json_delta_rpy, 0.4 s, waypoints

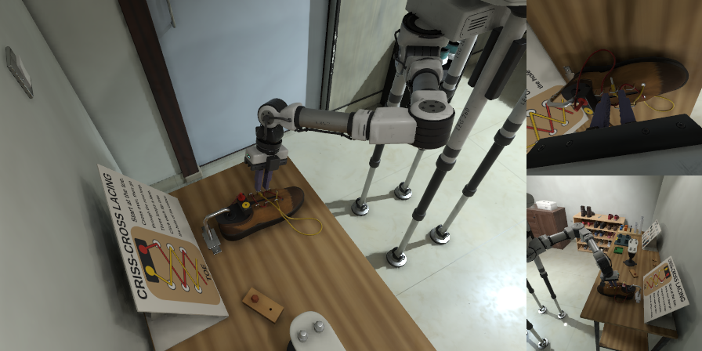R 785 95 917, 29 21 -93, -95 -7 -31, 16. Camera 981 686 1734, -20 -59 -78, -92 39 -6

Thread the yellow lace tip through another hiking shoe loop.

{"arm": {"position": {"x": 3.6, "y": -19.0, "z": -6.9}, "rotation": {"roll": 3.7, "pitch": 0.5, "yaw": -0.8}, "grip": 0.16}}
